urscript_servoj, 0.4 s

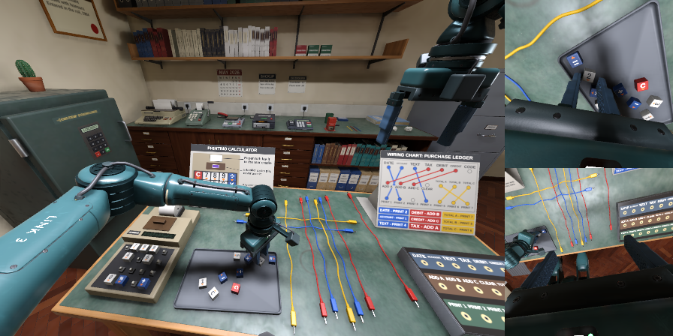R joints 142 43 -120 79 -56 104 -149, 462 -295 1197, 0 0 -100, 0 -100 0, 110. L joints 88 15 -103 96 86 -76 -49, 417 3 844, 0 -1 -100, -76 65 0, 27. Torso joints 365. Base. Camera 119 6 1317, 86 6 -51, 7 -100 0
servoj([2.4701, 0.7507, -2.1027, 1.3861, -0.9838, 1.8199, -2.6051]) # right
rq_move(0) # right
servoj([1.5302, 0.2590, -1.8016, 1.6673, 1.5084, -1.3289, -0.8620]) # left
rq_move(192) # left
set_torso([0.365])
set_base([0.000, 0.000, 0.0000])

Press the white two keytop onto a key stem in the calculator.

servoj([1.5002, 0.2535, -1.8184, 1.6512, 1.4808, -1.3071, -0.8645]) # left
